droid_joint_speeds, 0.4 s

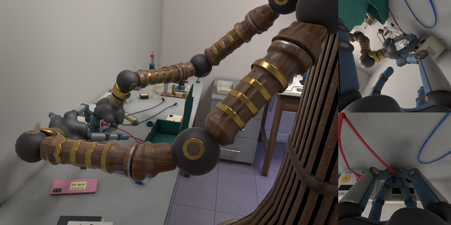R joints 25 43 -80 88 19 -81 14, 767 -7 851, 46 -1 -89, 65 69 33, 8, tips 0 -15 178, 14 0 178, 1 13 178, -14 -3 178. L joints 44 44 -59 60 112 -91 -98, 726 160 985, -11 -96 -24, 12 23 -97, 17, tips 0 18 163, 144 0 159, 0 -18 163, -140 0 163. Torso joints 441. Base. Camera 330 1024 1465, 13 -90 -42, -99 -16 5

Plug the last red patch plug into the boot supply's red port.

[0.00, 0.00, 0.00, 0.00, 0.00, 0.00, 0.00, 0.82, 0.000, -0.026, 0.006, 0.035, 0.001, 0.008, -0.002, 0.047, 0.010, -0.043, 0.003, 0.011, 0.00, 0.00, 0.00, 0.00, 0.00, 0.00, 0.00, 0.91, 0.000, 0.000, 0.000, 0.000, 0.000, 0.000, 0.000, 0.000, 0.000, 0.000, 0.000, 0.000, 0.000, -0.001, 0.000, 0.000]
